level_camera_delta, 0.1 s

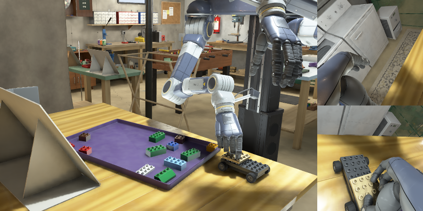R 242 414 889, 14 99 -1, -5 0 -100, 16, tips 16 26 107, 17 67 108, 6 45 63, -10 43 56, -22 42 51. L 247 127 711, -16 99 -2, -19 -1 98, 96, tips 15 12 123, 21 -106 124, 4 -106 125, -13 -107 122, -28 -104 102. Base. Camera 1426, 0 27 96, 100 -1 0

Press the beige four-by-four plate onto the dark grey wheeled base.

R500499500500500500485t500505498i501493497m500500500r500500500l500500501 L500500500500500500500 B500500500
